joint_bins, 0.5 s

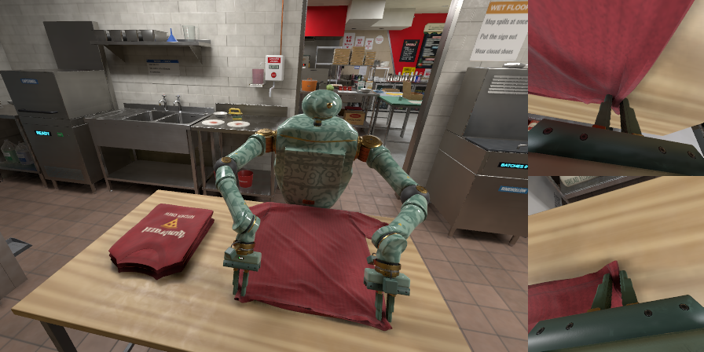R joints 97 25 -102 63 -127 61 31, 731 -193 817, 50 2 -87, 1 -100 -1, 15. L joints 83 30 -76 67 75 -75 -118, 722 232 818, 50 1 -87, -1 100 1, 16. Torso joints 232. Base. Camera 1225 -25 1467, -88 -17 -43, -20 98 2

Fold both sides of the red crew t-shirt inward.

128 128 128 128 128 129 128 16 128 129 128 129 129 129 127 15 128 128 128 128
